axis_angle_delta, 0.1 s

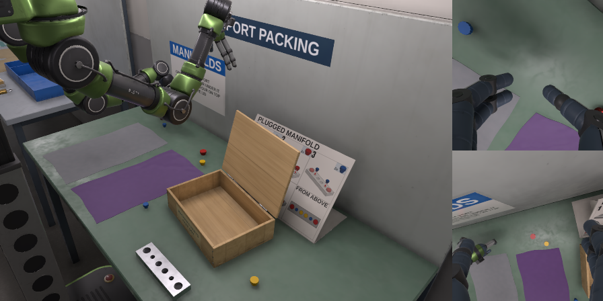R 696 -59 455, 36 9 -93, -15 -98 -16, 126, tips 0 -75 146, 12 74 147, -12 74 147. L 653 215 100, -1 0 -100, 45 -89 0, 35, tips 0 27 145, 12 -25 147, -12 -25 147. Base. Camera -162 -1053 871, 56 63 -54, 75 -66 1

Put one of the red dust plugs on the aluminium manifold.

right position: 0.0 0.0 0.0
left position: 0.9 3.9 -0.2; rotation: 0.03 -0.02 1.00 12.0; gripper: 3.6; thumb: 0.0 0.0 0.1; index: 0.0 0.0 0.0; middle: 0.0 0.0 0.0
base: 0.0 0.0 0.0
